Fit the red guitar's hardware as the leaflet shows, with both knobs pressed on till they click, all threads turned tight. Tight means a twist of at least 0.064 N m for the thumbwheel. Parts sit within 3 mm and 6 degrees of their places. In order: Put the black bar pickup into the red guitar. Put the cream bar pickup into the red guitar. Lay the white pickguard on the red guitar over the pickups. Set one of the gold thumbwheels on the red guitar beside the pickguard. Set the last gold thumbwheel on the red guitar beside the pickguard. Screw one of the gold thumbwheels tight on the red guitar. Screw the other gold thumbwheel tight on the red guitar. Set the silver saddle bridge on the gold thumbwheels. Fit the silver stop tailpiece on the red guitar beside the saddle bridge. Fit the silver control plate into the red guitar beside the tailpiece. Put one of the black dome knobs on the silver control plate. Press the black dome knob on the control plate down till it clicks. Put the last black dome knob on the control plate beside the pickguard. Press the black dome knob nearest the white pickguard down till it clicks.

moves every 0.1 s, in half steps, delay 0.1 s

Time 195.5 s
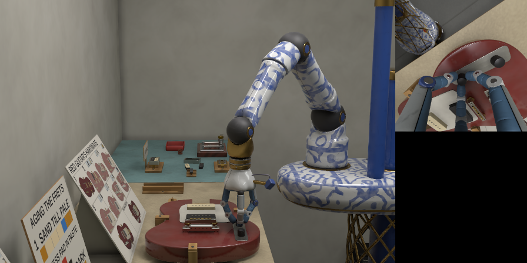C511 R527632621500600501413500451020t500484646i516509647m484509647e569517665

Rm497501500
hold
Rt500499500m499500500
R500492500
R500484500
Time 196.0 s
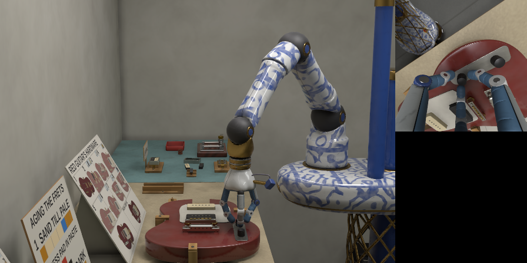C511 R527632621500600501413500451029t500478646i520511647m480511647e569517665

R500476500497500501500
R498476499
R497484501
R500494500
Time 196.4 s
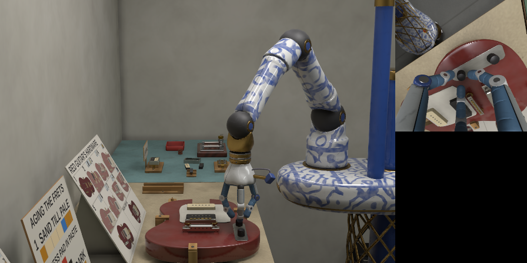C511 R527628621500600499413499451029t500477646i520511647m480511647e570515667

hold
hold
Rt500502500i498499500m503499500
Rt500505500i496498500m505498500
